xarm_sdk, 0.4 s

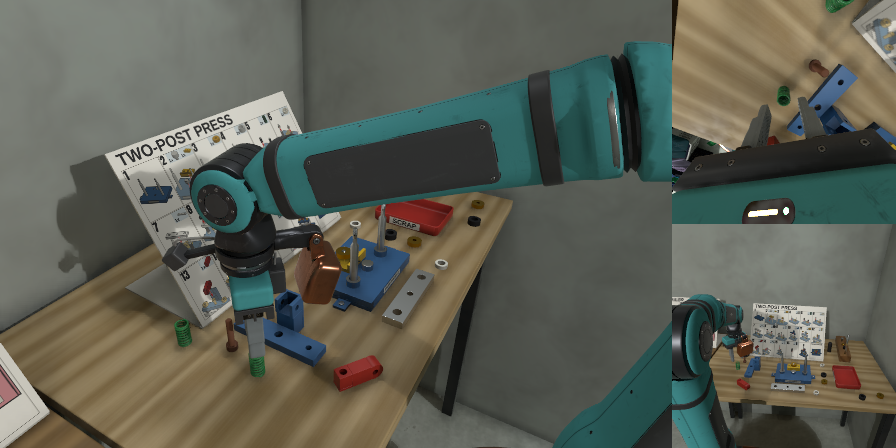R 464 -53 71, 0 0 -100, 50 -87 0, 39. Camera 245 383 530, 20 -84 -51, -97 -24 1
arm.set_servo_cartesian([463.7, -52.9, 71.3, 179.9, 0.0, 29.7])
arm.set_gripper_position(299)

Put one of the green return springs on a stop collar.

arm.set_servo_cartesian([464.0, -51.5, 60.3, 180.0, 0.0, 29.7])
